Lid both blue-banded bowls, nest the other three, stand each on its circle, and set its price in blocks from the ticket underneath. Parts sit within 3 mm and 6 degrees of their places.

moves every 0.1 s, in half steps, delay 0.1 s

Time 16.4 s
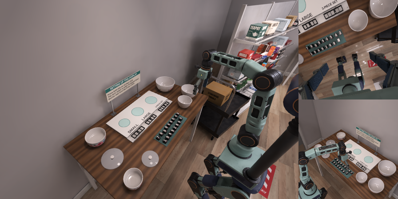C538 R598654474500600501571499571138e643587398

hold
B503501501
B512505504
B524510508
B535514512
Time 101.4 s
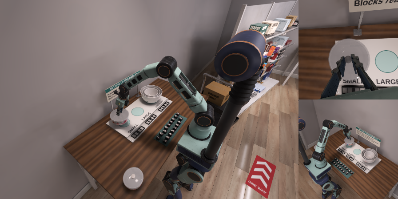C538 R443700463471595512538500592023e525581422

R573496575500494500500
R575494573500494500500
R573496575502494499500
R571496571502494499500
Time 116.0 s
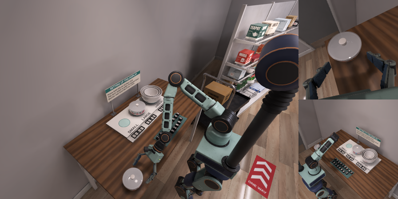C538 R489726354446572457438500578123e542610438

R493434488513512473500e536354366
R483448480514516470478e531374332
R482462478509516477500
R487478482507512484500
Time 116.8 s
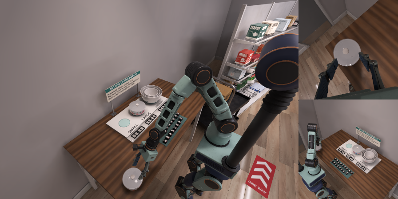C538 R485709349463590475454505589074e554574389

R490490492507518489500e524500402
R490492492508520486490e521508409
R488490489510524482500e517516404
R484486486512530481486
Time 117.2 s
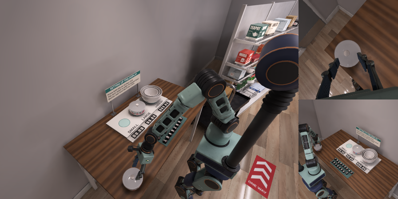C538 R483707347470594484468506595064e559574368

R483484487510532482500
R486490490509530485490
R490504492508526486500
R495514492505520490500
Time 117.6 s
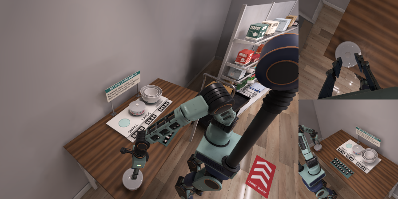C538 R480704344481598497491502600048e561579351

hold
hold
R499500503500500500500
hold
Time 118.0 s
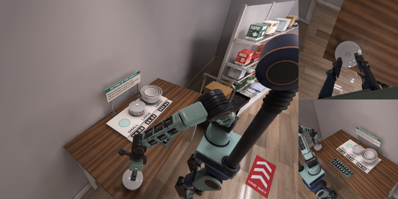C538 R480706343484599499497500600048e560583346

hold
R496520498
R493538497
R492544498
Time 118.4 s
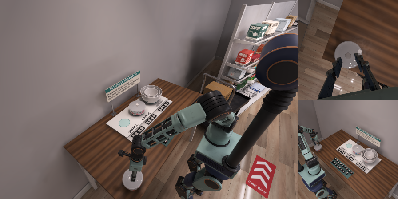C538 R479709343484599500498500600048e558584346

R493536500498500501466
R496524500
R500510500
hold
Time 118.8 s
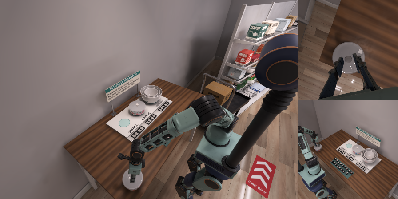C538 R478716343484599499498500600031e554588345

hold
R500500500
hold
R500496500
R498474508
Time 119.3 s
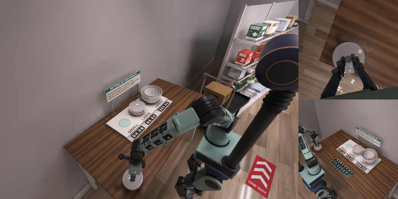C538 R478716343484599499497500600023e554588345

R492450521
R485454552500502500500
R478468582500504500500e491486534
R475484599500504500500
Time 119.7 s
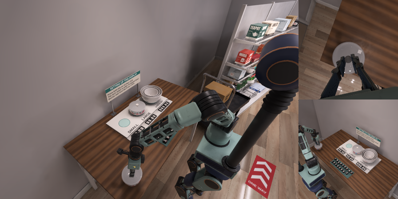C538 R476708348484599499498500600023e556584349

R475490603500504500500
R476496600
R475496599503504501500
R476494600
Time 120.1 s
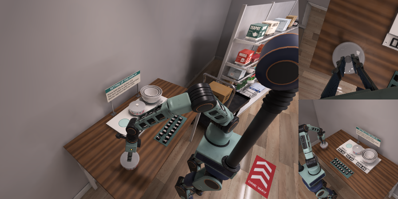C538 R471706371484599499500501600023e550584359

R476494600501504502500
R474494601e472514546
R476496598500504500500
R476496598
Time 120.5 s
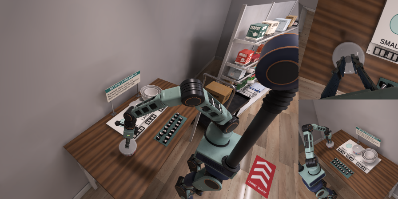C538 R465705393484599500503500600023e544586369

R475494599501504502500
R474494601501504502500
R474494601501504502500
R476496600501504502500
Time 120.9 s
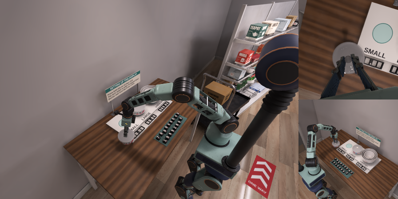C538 R459704415484599501506500600023e538590381

R476496600
R476496600501504502500e473540555
R475494599e474544556
R475494596501504502500e476546563
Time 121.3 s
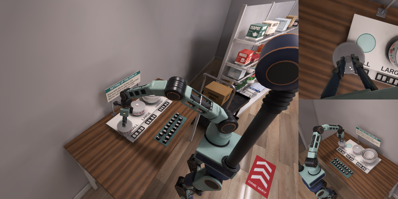C538 R454703437484599502509500600023e532598394

R477496595e479550565
R481506576501502502500
R489514550501502502500
R493510523
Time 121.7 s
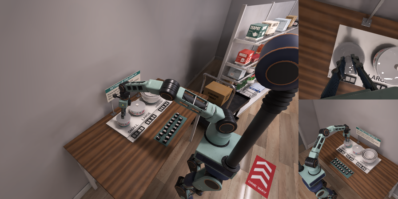C538 R449703457485599502511500599023e528609407

hold
hold
hold
hold
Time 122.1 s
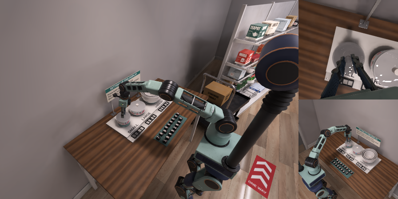C538 R448705460484599503511499599023e527611409

R498512501
R498524501
R501526502
R503520501
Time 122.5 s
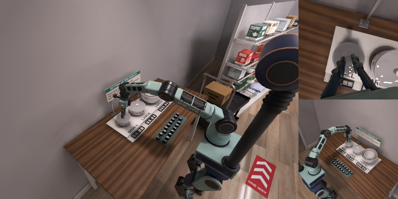C538 R448707460484599503511499599023e527612409

R500508500
R500504500499500498523
R500504500
R500506500500500500500
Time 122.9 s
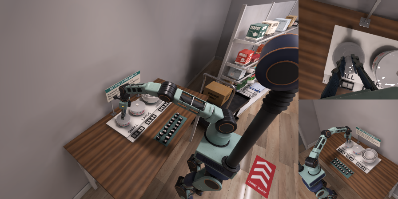C538 R448710460484599502511499599025e526614410

hold
hold
hold
R512480497500498500500
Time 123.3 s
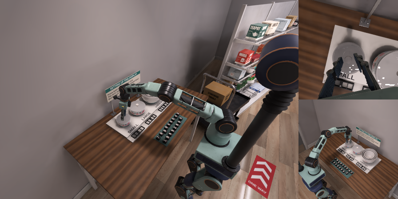C538 R448710460484599502511499599046e526614410

R526458493500494500500
R556460484502484499500
R586486474501474494500
R598506469501470494500e538428474
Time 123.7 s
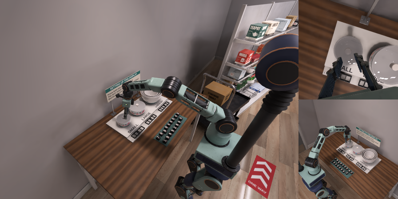C538 R457704458485599502503499600046e530604407

R600514468501470494500
R598518469503470493500
R597518467503468493497
R598518469500468493500
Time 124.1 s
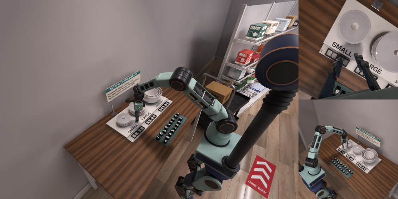C538 R479707451488599501479497598046e540589403

R597518470500470493500
R597518470500470493500
R598518469501470494500e536468494
R600518468501470494500e535470495
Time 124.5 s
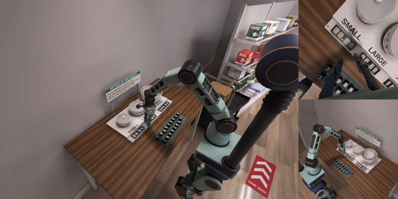C538 R500711444492600499456497590043e549580403

R598518469503470493500
R597518470502470492500
R597518470500470493500
R597518470501470494500
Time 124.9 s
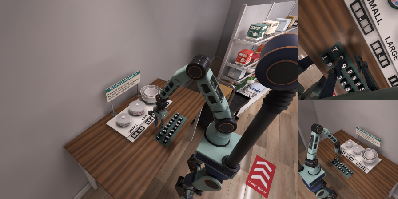C538 R522715437496600500437498577043e558573403

R595518471501470494500
R581514475501474494500
R561510480500480496500
R531506490
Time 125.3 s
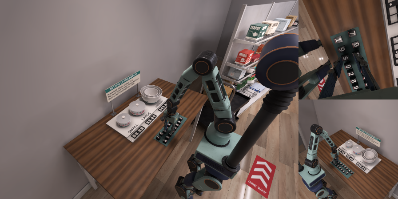C538 R541719431499600501422499562043e565569405

R510504496501498497500
hold
R500500500
hold
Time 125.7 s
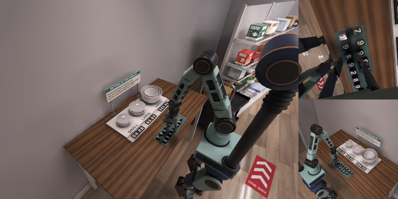C538 R544720431500600501420499560043e566569405

hold
R501514502500498500500
R503528501498496501500
R503528501
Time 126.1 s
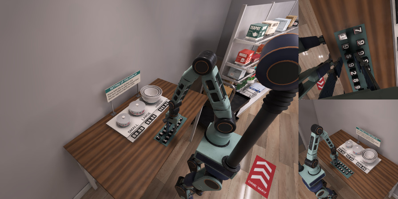C538 R544722431500600501419499559043e565569406

R502520499
R501516497
R500516500500500500482
R501512502
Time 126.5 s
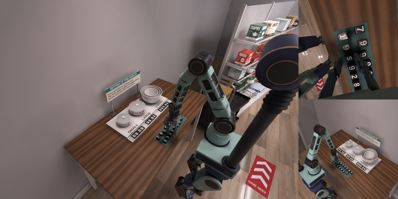C538 R544726431500600500419500559043e562572411

R500506500
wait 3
R500500500500500500495
hold
hold
R500472500
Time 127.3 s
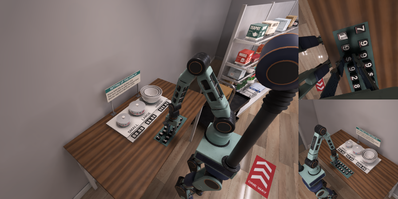C538 R544727431500600500419500559029e561573413

R494446502e532468449
R464448499
R429468495
R405484496
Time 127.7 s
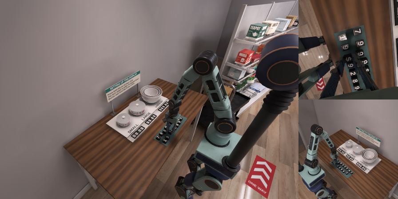C538 R541719431499600500419499559029e565569405

R401496496
R398500496
R395500495
R398502496
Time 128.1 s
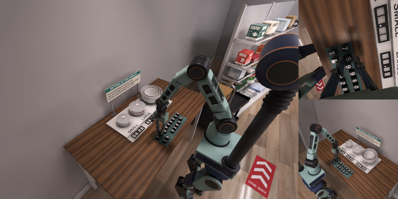C538 R520717430500600500419500559029e556574400

R398504496e450538484
R397504494
R395504495
R399504497
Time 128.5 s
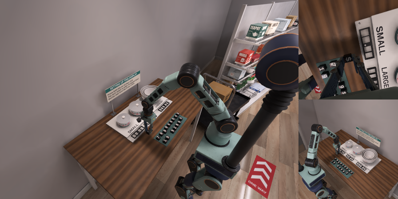C538 R497717428500600500419501559029e545582396

R401504496501502502500
R417504496
R437502497
R467500500
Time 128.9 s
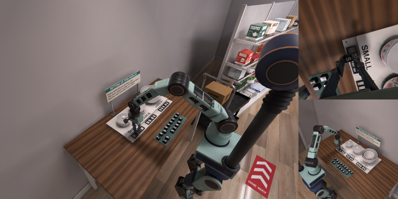C538 R476718427501600500420501559029e536593395

R491500501
hold
hold
R500518500
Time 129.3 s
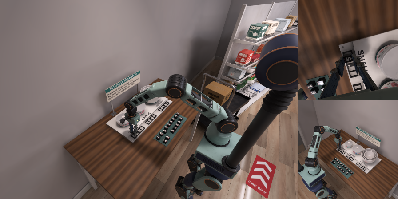C538 R472718427500600500420500560029e534595396

R500534500
R500534500
R500524500
R500512500
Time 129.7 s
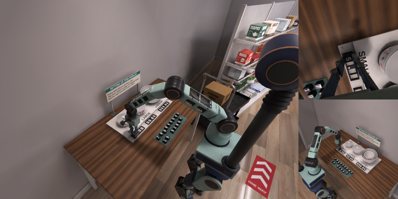C538 R472724427500600500420500560029e532598397

R500504500500500500510
R500504500500500500509
hold
hold
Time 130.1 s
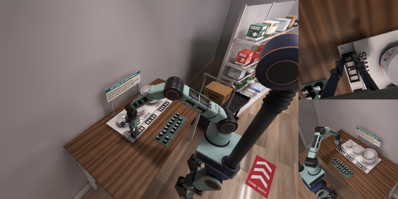C538 R472725427500600500420500559035e531599397

hold
hold
hold
R505472504
R515448512e522466493
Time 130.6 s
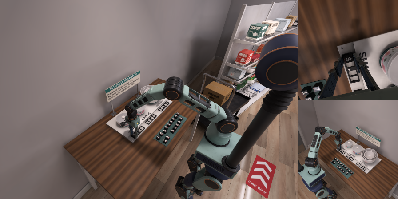C538 R472725427500600500420500559038e531599397

R545458531
R575482547500502500500
R591496558
R593498557
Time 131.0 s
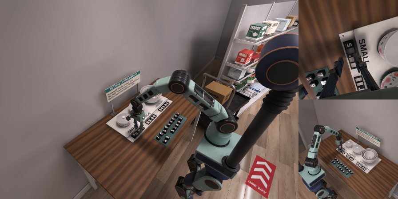C538 R484718435499600501420499560038e538591399

R590500557499502498500
R591500558e534476531
R591500558502502499500
R590500557502502499500
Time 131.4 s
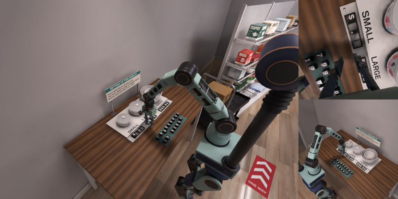C538 R504718448499600500421499561038e546584407

R590500557
R591502558499502498503
R590502557499504498500
R590502557
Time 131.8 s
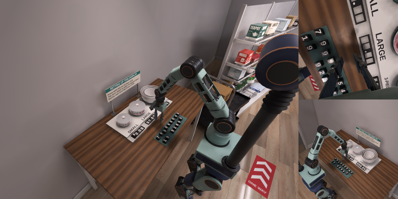C538 R524718461500600500422500562041e555580416

R590502557e532494536
R590504557502502499500e532496536
R588504558e535498540
R591502558500502500500e537500540
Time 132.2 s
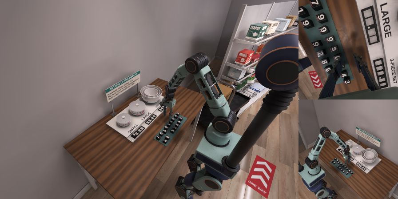C538 R544719474500600501423499563041e563578425

R589502555500502500500
R587502556
R575502547
R556502536501502497500
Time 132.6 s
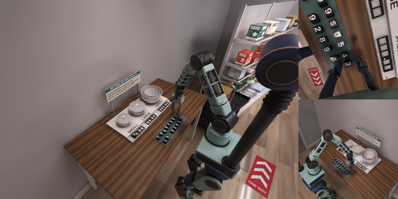C538 R563719486499600501423499564041e572578434

R530502517
R508500505
R500500500500500500500
hold
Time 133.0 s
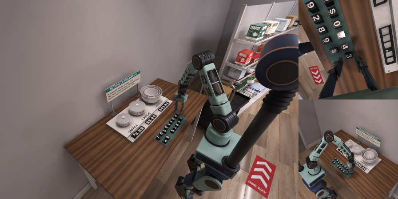C538 R569719490500600501424500565041e575579438

R498500501
R498502501
R498516501500498500500
R498530501
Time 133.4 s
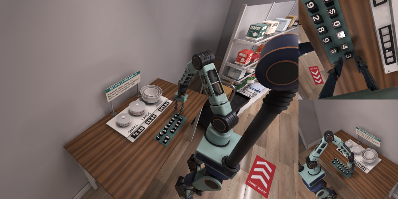C538 R569720490500600500424500565041e575579438

R498534501501498502500
R501530502501498502484
R502520499500500500500
hold
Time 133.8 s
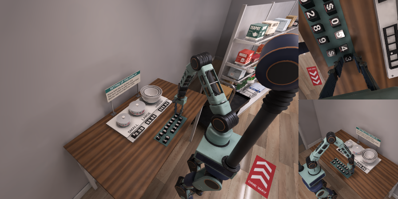C538 R569727490500600500423500563036e575583442

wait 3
R500500500
hold
hold
R498472501
R492444498
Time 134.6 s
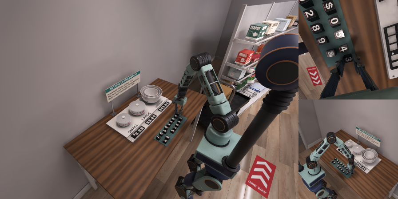C538 R569727490500600501423499564029e574584443

R467446481
R435466461500498500500e470480448
R417484451
R412492447
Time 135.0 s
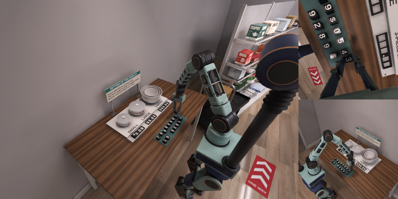C538 R561717486499600501423499563029e572577434

R411498445500498500500
R411500445
R411498445
R411498445498498501500
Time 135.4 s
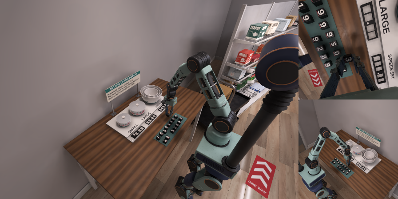C538 R542716474500600501422499562029e564577424

R409498446e459508462
R409498446
R412498447500498500500
R412498447
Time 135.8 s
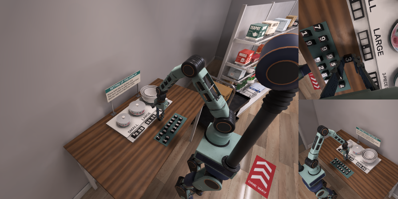C538 R522716461500600501421500562029e555579416

R411498445
R414500446499498503500
R411500445e465524463
R411500445500498500500e461528461
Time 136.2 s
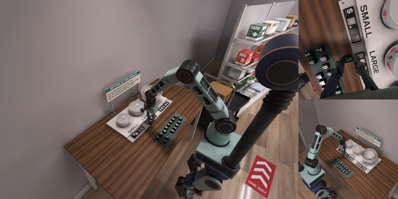C538 R502715449500600501421499561029e548582408

R412504447500498500500e461532468
R413508448e462534474
R428514458
R449516468501498502500
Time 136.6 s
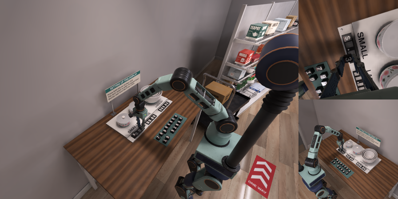C538 R483716437500600500420500560029e539590400

R472510482
hold
hold
hold
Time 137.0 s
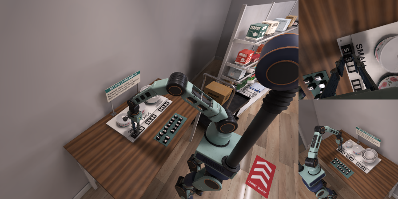C538 R476718433500600501419499559029e535594398

R500518500
R500534500
R501534502
R502524499
